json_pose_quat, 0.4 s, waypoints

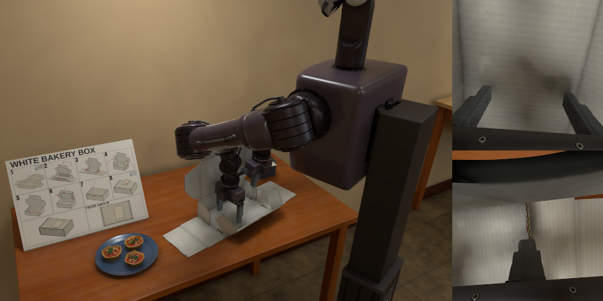R 437 -165 83, 19 -2 -98, -10 -99 0, 0. L 424 -5 29, 0 -1 -100, -100 8 0, 92. Base. Camera -337 901 876, 59 -68 -44, -75 -66 2
{"right": {"position": [0.437, -0.165, 0.083], "rotation": [0.004, 0.994, -0.050, 0.096], "gripper": 0.000}, "left": {"position": [0.424, -0.005, 0.029], "rotation": [0.004, 0.677, -0.736, 0.001], "gripper": 0.092}, "base": [0.000, 0.000, 0.000]}

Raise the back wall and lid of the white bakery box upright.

{"right": {"position": [0.434, -0.166, 0.076], "rotation": [0.005, 0.995, -0.051, 0.091]}, "left": {"position": [0.385, 0.041, 0.098], "rotation": [0.003, 0.670, -0.742, 0.001], "gripper": 0.070}}
